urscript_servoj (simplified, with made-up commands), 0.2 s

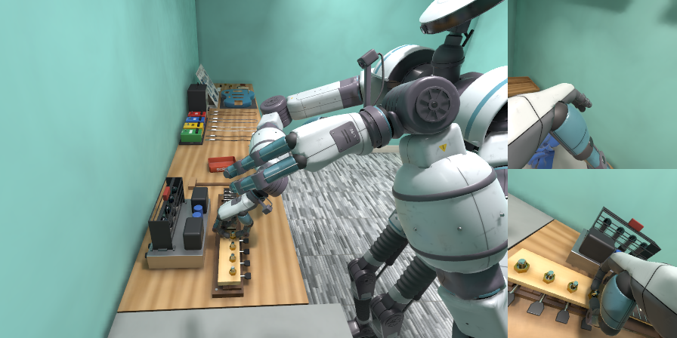R joints 82 31 -91 107 30 -88 98, 670 -21 49, -1 0 -100, 95 -30 -1, 5, tips 21 39 133, 29 75 136, 9 55 79. L joints 51 40 2 133 36 -94 90, 660 298 507, 60 -57 -56, -71 -70 -5, 119, tips 21 14 152, 30 -130 154, 6 -130 154. Torso joints 523. Base. Camera 764 724 738, -18 -85 -49, -98 19 3
right: servoj([1.4341, 0.5400, -1.5886, 1.8662, 0.5167, -1.5282, 1.7074])
right: rq_move(243)
right: set_thumb([0.021, 0.039, 0.133])
right: set_index([0.029, 0.075, 0.136])
right: set_middle([0.009, 0.055, 0.079])
left: servoj([0.8861, 0.7032, 0.0304, 2.3270, 0.6361, -1.6475, 1.5749])
left: rq_move(0)
left: set_thumb([0.021, 0.014, 0.152])
left: set_index([0.030, -0.130, 0.154])
left: set_middle([0.006, -0.130, 0.154])
set_torso([0.523])
set_base([0.000, 0.000, 0.0000])

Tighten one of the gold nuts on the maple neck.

right: servoj([1.4354, 0.5444, -1.5901, 1.8691, 0.5159, -1.5159, 1.6937])
right: rq_move(240)
right: set_thumb([0.021, 0.038, 0.133])
right: set_index([0.029, 0.077, 0.136])
right: set_middle([0.009, 0.056, 0.079])
left: servoj([0.8870, 0.7032, 0.0300, 2.3265, 0.6359, -1.6476, 1.5748])
set_base([0.000, 0.000, 0.0005])
